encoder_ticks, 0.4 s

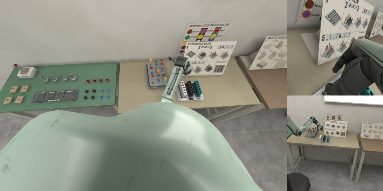R joints -2 22 95 -17 -84 30, 713 -16 141, 3 5 -100, 86 -51 0, 17, tips 20 30 149, 20 81 150, 8 52 90, -13 48 80. Torso joints 745. Base. Camera 86 27 853, 39 19 -90, 44 -90 0
2025,2302,3127,1858,1096,2394,17,20,30,149,20,81,150,8,52,90,-13,48,80,745,0,0,2048

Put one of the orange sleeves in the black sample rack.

1965,2306,3124,1881,1104,2336,9,20,38,147,21,73,148,8,53,88,-13,48,77,745,0,0,2048
